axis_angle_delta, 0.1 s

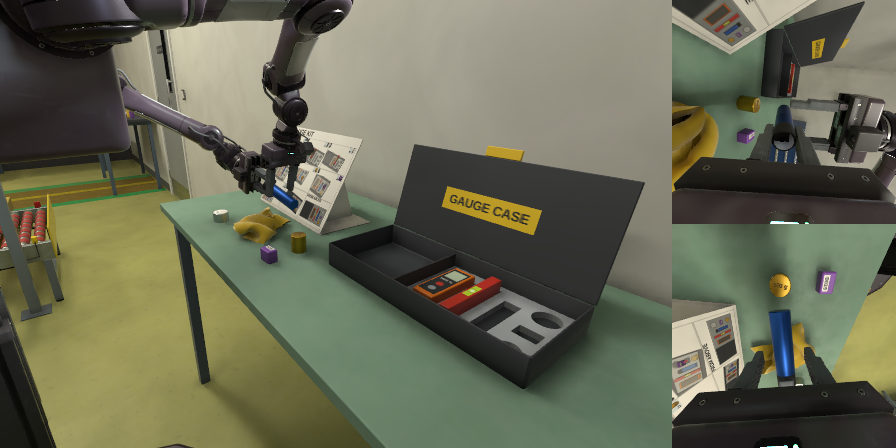R 520 81 977, 0 26 -97, -100 0 0, 56. L 520 127 969, 0 -96 -26, 0 -26 96, 29. Base. Camera -37 -673 1229, 67 66 -36, 70 -71 1

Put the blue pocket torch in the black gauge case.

right position: -0.1 0.2 -0.9; rotation: 0.02 -0.99 -0.13 0.1
left position: 0.0 0.0 0.0; rotation: -0.97 -0.20 -0.10 0.1; gripper: 0.0
base: 0.0 0.0 0.0
